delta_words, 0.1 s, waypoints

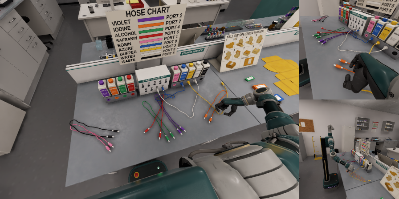R 463 634 315, -26 89 -37, -80 2 60, 13, tips 17 27 106, 17 66 108, 7 44 74, -10 40 66, -21 39 60. Base. Head -15 56. Camera 1512, 0 83 56, 100 0 0

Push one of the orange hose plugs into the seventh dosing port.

R down 1 near 1 tipaway 0 open 1i500500500m500500500r500500500l500500500 B500500500 E499500
